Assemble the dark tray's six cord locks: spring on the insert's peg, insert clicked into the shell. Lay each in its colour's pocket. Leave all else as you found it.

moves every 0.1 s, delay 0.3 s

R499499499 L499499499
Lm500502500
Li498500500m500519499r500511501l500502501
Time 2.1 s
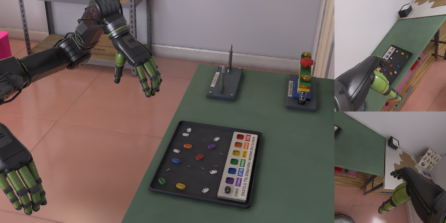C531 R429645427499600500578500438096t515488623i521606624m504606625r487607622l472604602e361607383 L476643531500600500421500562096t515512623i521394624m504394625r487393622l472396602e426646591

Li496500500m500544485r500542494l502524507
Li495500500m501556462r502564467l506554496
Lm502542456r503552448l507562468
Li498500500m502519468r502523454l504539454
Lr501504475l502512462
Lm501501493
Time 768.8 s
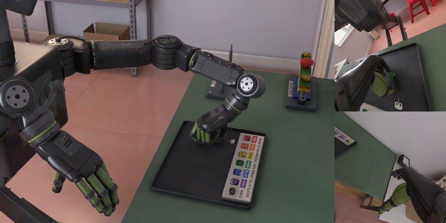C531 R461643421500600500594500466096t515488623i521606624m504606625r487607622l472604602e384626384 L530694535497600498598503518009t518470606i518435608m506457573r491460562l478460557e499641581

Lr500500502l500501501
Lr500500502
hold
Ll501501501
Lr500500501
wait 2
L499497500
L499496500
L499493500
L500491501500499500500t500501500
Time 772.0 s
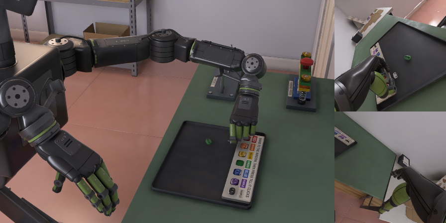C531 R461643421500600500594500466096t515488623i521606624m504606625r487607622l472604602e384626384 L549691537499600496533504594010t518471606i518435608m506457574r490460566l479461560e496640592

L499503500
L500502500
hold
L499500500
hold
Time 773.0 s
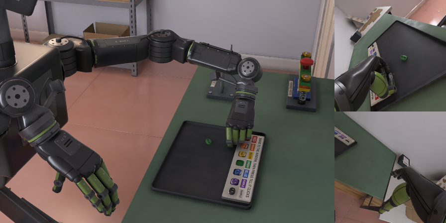C531 R461643421500600500594500466096t515488623i521606624m504606625r487607622l472604602e384626384 L548694537499600496532504595010t518471606i518435608m506457574r490460566l479461560e495642595

hold
hold
L499498501
hold
hold
hold
hold
hold
hold
hold
L500499500
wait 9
L499499500
hold
hold
hold
hold
hold
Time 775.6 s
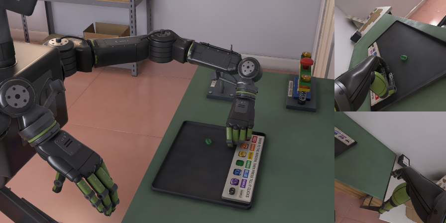C531 R461643421500600500594500466096t515488623i521606624m504606625r487607622l472604602e384626384 L548694537499600496532504595010t518471606i518435608m506457574r490460566l479461560e495642595

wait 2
Lt500495500i501505500
hold
Li500505500
Lt500498500i500505500
Lt500501499i500502499
Lt500498498i501504497m500500497r500500497l500500498
Lt500497497i501504497l501500497
Lt501494498i501505498m500500497r500500497
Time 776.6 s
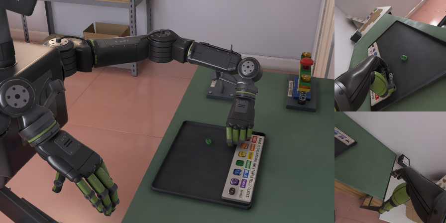C531 R461643421500600500594500466096t515488623i521606624m504606625r487607622l472604602e384626384 L548694537499600496532504595005t517468607i518440609m506457574r490460566l479461560e495642595

Lm500500497r500500497l501499497
Lm500500497r500500497
Lm500500497l500500498
Lm500500497r500500497l500500498
L499497501
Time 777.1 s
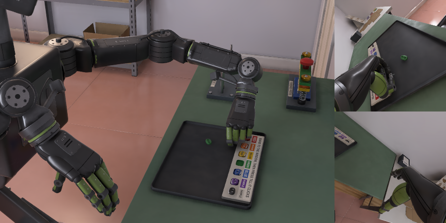C531 R461643421500600500594500466096t515488623i521606624m504606625r487607622l472604602e384626384 L548694537499600496532504595005t518468607i518440608m506456569r490460562l479460556e495642595

L499494501m500500497r500499497l500499498
L499490500
L497489500499497500500t500495497m500500497r500499498l500499498
L494492500499493500500
L490495501500486500500
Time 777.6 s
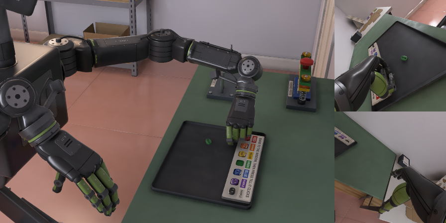C531 R461643421500600500594500466096t515488623i521606624m504606625r487607622l472604602e384626384 L548692537499600497532504595005t518468607i518440608m506456565r490459558l478460553e495641595

Re500500500 L485495502500479500500m500499499r500499499l500499499e483492533
L482497502500475500500
L480500501499473500500
L483502500499477500500r499498499
L487502500499483500500
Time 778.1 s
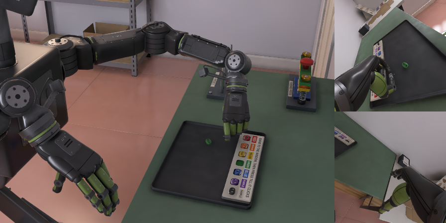C531 R461643421500600500594500466096t515488623i521606624m504606625r487607622l472604602e384626384 L542690538500600497503503600005t518468607i518440609m506456563r490458556l478458551e488638609

L492501500499489500500
L496500500
hold
hold
hold
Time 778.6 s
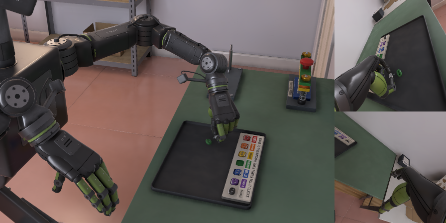C531 R461643421500600500594500466096t515488623i521606624m504606625r487607622l472604602e384626384 L536691538501600496475504597005t518468607i518440609m506455563r490457556l478458551e481637617

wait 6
L500502500501501500500
L501505500
L500506500
L499504501
L499502501
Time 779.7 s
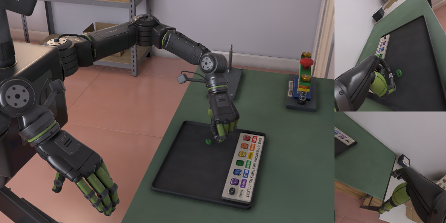C531 R461643421500600500594500466096t515488623i521606624m504606625r487607622l472604602e384626384 L537692538500600496476504597005t518468607i518440609m506455563r490457556l478458551e482638617

L499501500
hold
L498500500
L498499500
L499499500
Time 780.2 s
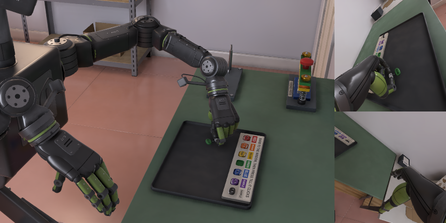C531 R461643421500600500594500466096t515488623i521606624m504606625r487607622l472604602e384626384 L537694538500600496476504597005t518468607i518440609m506455563r490457556l478458551e482638617

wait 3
L499499500
L498499500
hold
L498498500
hold
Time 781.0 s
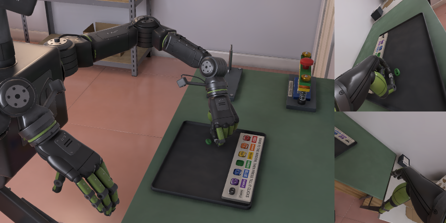C531 R461643421500600500594500466096t515488623i521606624m504606625r487607622l472604602e384626384 L536694538500600496476504597005t518468607i518440609m506455563r490457556l478458551e482638617

L498499500
L498499500
L498499500
L498499500
L498499500
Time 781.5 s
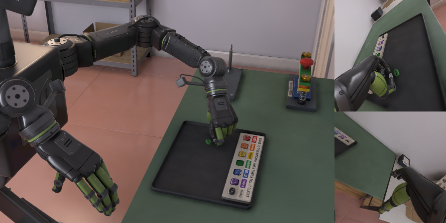C531 R461643421500600500594500466096t515488623i521606624m504606625r487607622l472604602e384626384 L535694538500600496476504597005t518468607i518440609m506455563r490457556l478458551e481638617

L498499500
L498499499
L498498499
L498498500
hold
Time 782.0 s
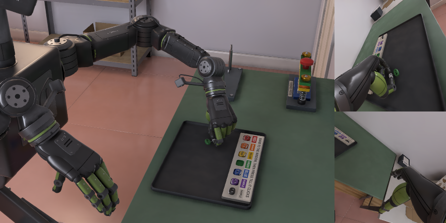C531 R461643421500600500594500466096t515488623i521606624m504606625r487607622l472604602e384626384 L535694538501600496476504597005t518468607i518440609m506455563r490457556l478458551e481638617

L499499500
hold
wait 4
L499500500
L498500500
hold
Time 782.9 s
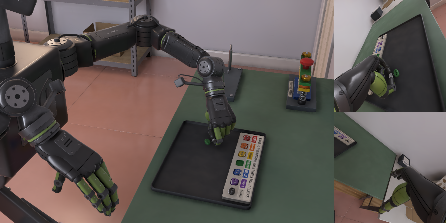C531 R461643421500600500594500466096t515488623i521606624m504606625r487607622l472604602e384626384 L534693537500600496476504597005t518468607i518440609m506455563r490457556l478458551e481638618

L498499500
hold
L498499500
hold
hold
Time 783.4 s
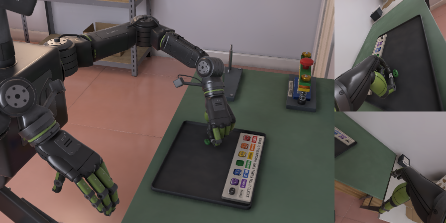C531 R461643421500600500594500466096t515488623i521606624m504606625r487607622l472604602e384626384 L534694537500600496476504597005t518468607i518440609m506455563r490457556l478458551e481638618

L499499500
hold
Lt499496498i501506497
hold
hold
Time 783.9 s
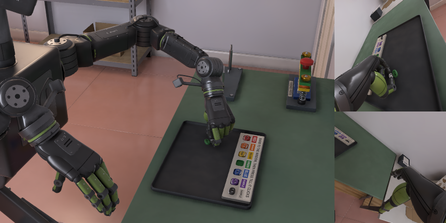C531 R461643421500600500594500466096t515488623i521606624m504606625r487607622l472604602e384626384 L533694537500600496476504597005t518468607i518440609m506455563r490457556l478458551e481638618

hold
hold
L499499500
L499499500500501500500
L498499500
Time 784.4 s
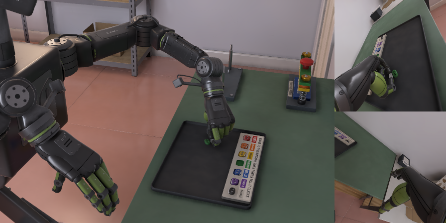C531 R461643421500600500594500466096t515488623i521606624m504606625r487607622l472604602e384626384 L533694537500600496476504597005t517468607i518440609m506455563r490457556l478458551e481638618

hold
L498499500
L498499499
L498499499
hold
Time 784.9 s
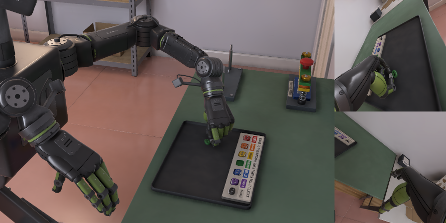C531 R461643421500600500594500466096t515488623i521606624m504606625r487607622l472604602e384626384 L533694537500600496477504597005t517468607i518440609m506455563r490457556l478458551e480638618

L498499500
hold
L498500500
L498500500
L498499500
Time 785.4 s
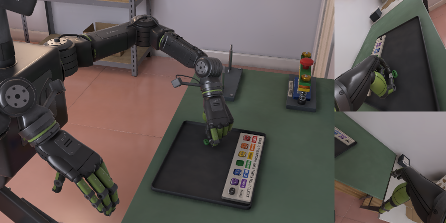C531 R461643421500600500594500466096t515488623i521606624m504606625r487607622l472604602e384626384 L532694537500600497477503597005t517468607i518440609m506455563r490457556l478458551e480638618

L498499500
hold
hold
hold
hold
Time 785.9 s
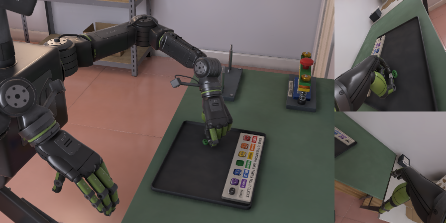C531 R461643421500600500594500466096t515488623i521606624m504606625r487607622l472604602e384626384 L532694537500600497477503597005t517468607i518440609m506455563r490457556l478458551e480638619

hold
hold
hold
L500499500500501500500
L500498500
L499498500
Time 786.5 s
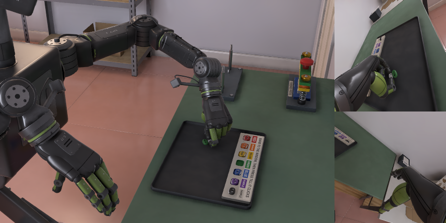C531 R461643421500600500594500466096t515488623i521606624m504606625r487607622l472604602e384626384 L531694537500600497477503597005t517468607i518440609m506455563r490457556l478458551e480638619

hold
L498499500
hold
L498499500
hold
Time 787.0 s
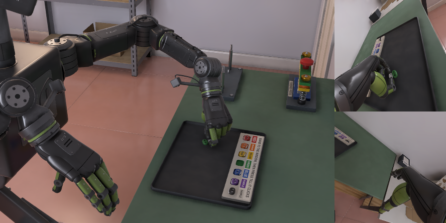C531 R461643421500600500594500466096t515488623i521606624m504606625r487607622l472604602e384626384 L531694537500600497478503597005t517468607i518440609m506455563r490457556l478458551e480638618

L498499500
L498499499
L498499499
hold
hold
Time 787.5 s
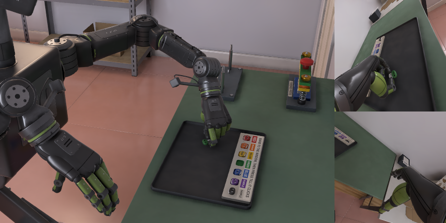C531 R461643421500600500594500466096t515488623i521606624m504606625r487607622l472604602e384626384 L531694537500600497478503597005t517468607i518440609m506455563r490457556l478458551e480638619

hold
L499500500
hold
Lt501496498
hold
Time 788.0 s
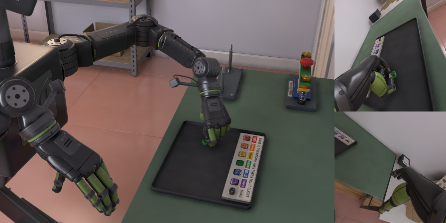C531 R461643421500600500594500466096t515488623i521606624m504606625r487607622l472604602e384626384 L530694536500600497478503597005t517468607i518440609m506455563r490457556l478458551e480638619

hold
hold
hold
hold
hold
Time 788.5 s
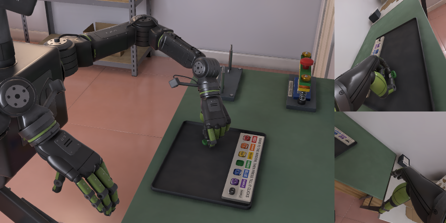C531 R461643421500600500594500466096t515488623i521606624m504606625r487607622l472604602e384626384 L530694536500600497478503597006t517468607i518440608m506455563r490457556l478458551e480638619

hold
hold
hold
Lt500497498i500503498
Lt500499500i500501500
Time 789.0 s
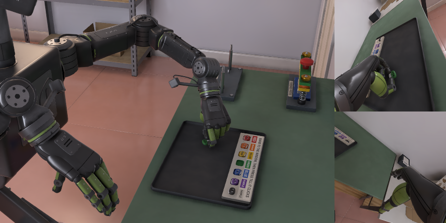C531 R461643421500600500594500466096t515488623i521606624m504606625r487607622l472604602e384626384 L530694536500600497478503597006t517468607i518440608m506455563r490457556l478458551e480638619

Lt500502500i500498500
Lt500504501i500496500
Lt500504500
Lt500501500m500501505r500502504l501502504
Lt500499499m500502507l500501503
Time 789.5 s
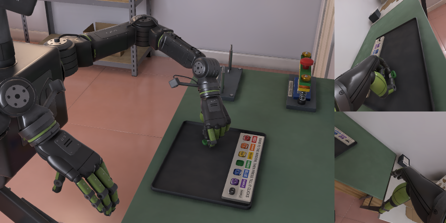C531 R461643421500600500594500466096t515488623i521606624m504606625r487607622l472604602e384626384 L530694536500600497478503597008t517470607i518438608m506455563r490457556l478458551e480638619

Li500500499m500502508r500502507l501502506
Lm500500506r500500504l500501503
Lm500499504r500500502l500500503
Lm500499503r500500502l500500502
L499498501r500500502
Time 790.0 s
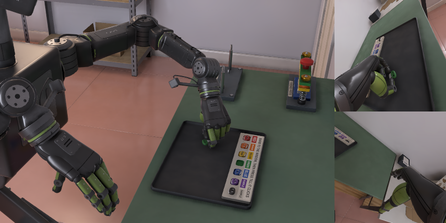C531 R461643421500600500594500466096t515488623i521606624m504606625r487607622l472604602e384626384 L530694536500600497478503597009t517471607i518436608m506458571r490459562l478460556e480638619

L499497501e500495499
L500495500r500500502l501500501
L500492500l501500501
L499491500500503500500t500504500i499496500
L499493500500509500500r500501501
